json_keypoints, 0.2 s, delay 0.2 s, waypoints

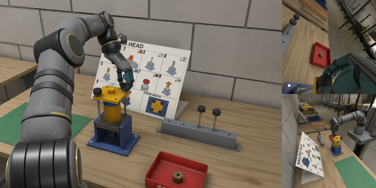R 525 82 220, 1 0 -100, -53 -85 0, 21, tips 11 22 104, 20 56 105, 5 56 105. Base. Camera -177 -264 605, 82 33 -47, 38 -93 0
{"arm": {"points": [524.5, 82.4, 339.9, 536.0, 99.6, 219.9, 514.5, 65.1, 219.8], "thumb": [11.1, 22.5, 104.1], "index": [20.0, 55.8, 105.1], "middle": [5.4, 55.6, 104.9]}, "base": [0.0, 0.0, 0.000]}

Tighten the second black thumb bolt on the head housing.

{"arm": {"points": [525.4, 82.5, 340.6, 532.8, 93.5, 220.6, 518.2, 71.9, 220.5], "thumb": [16.2, 38.4, 100.1], "index": [19.5, 48.8, 103.7], "middle": [5.3, 48.3, 102.1]}, "base": [-0.5, -0.1, 0.000]}
